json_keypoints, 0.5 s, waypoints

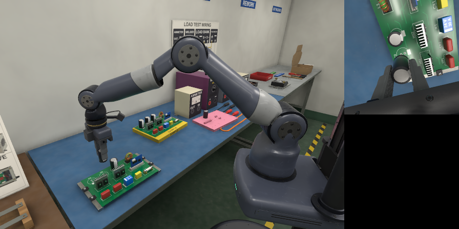R 664 83 108, 0 0 -100, -84 54 -1, 29. Base. Camera 285 620 540, 19 -89 -41, -98 -21 1
{"arm": {"points": [663.9, 83.5, 227.9, 684.9, 70.1, 108.0, 644.0, 96.2, 107.7]}, "base": [0.0, 0.0, 0.000]}

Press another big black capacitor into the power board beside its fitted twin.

{"arm": {"points": [667.7, 90.5, 184.1, 677.5, 85.1, 64.2, 660.1, 96.2, 64.0]}, "base": [0.3, 0.3, 0.000]}
